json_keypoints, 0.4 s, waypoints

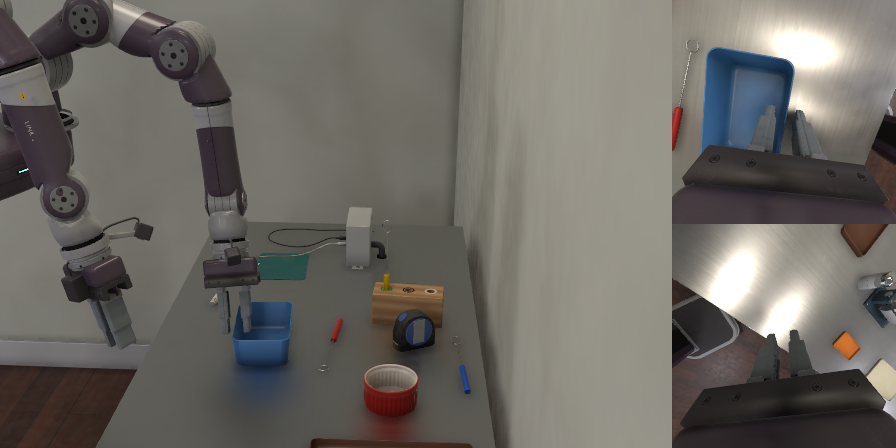R 472 -65 175, 27 8 -96, 94 -24 25, 18. L 443 245 46, 23 -23 -95, -85 -52 -8, 26. Base. Camera 1365 -920 817, -49 79 -36, 85 52 0
{"right": {"points": [439.1, -74.5, 289.9, 453.6, -60.8, 170.0, 489.7, -69.8, 179.5]}, "left": {"points": [415.6, 272.1, 159.6, 423.4, 232.5, 44.3, 462.7, 256.5, 47.9]}, "base": [0.0, 0.0, 0.000]}

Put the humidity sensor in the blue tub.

{"right": {"points": [439.0, -74.8, 289.8, 453.5, -61.0, 169.9, 489.5, -70.1, 179.4]}, "left": {"points": [405.7, 282.3, 190.7, 413.6, 242.9, 75.3, 452.9, 266.8, 79.0]}, "base": [0.1, -0.2, 0.000]}
